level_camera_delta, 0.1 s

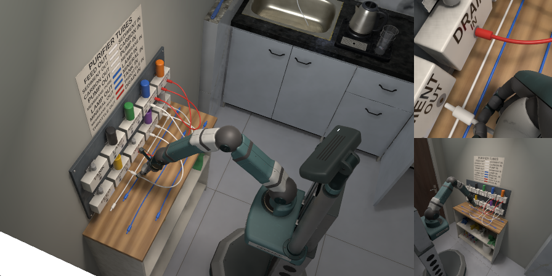R -223 1625 968, -69 62 -37, 22 67 71, 0, tips 18 37 107, 19 52 108, 6 45 62. Base. Camera 2517, 5 80 60, 100 -6 0

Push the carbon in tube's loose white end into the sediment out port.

R497502504t502515491i503487491m500499501
